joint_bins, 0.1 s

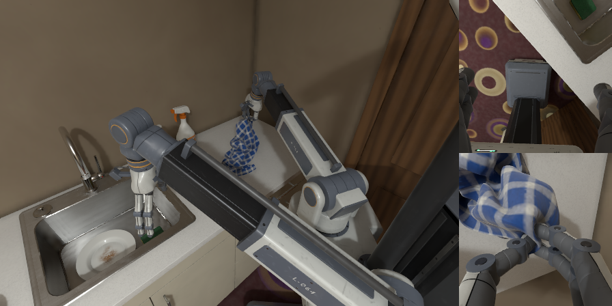R joints 66 108 110 4 -86 -18, 307 -708 1114, 21 -32 -93, 64 -67 37, 0, tips 0 -7 146, 12 5 148, -12 4 146. L joints -24 115 188 0 -115 114, 552 -57 1192, 0 0 -100, 0 -100 0, 126, tips 0 75 145, 12 -74 147, -12 -74 147. Torso joints 666. Camera 323 340 1675, 6 -80 -60, -100 -7 -1

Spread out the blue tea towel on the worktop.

124 135 123 131 129 131 0 128 128 128 128 128 128 128 128 128 128 128 128 128 128 128 255 128 128 128 128 128 128 128 128 128 128
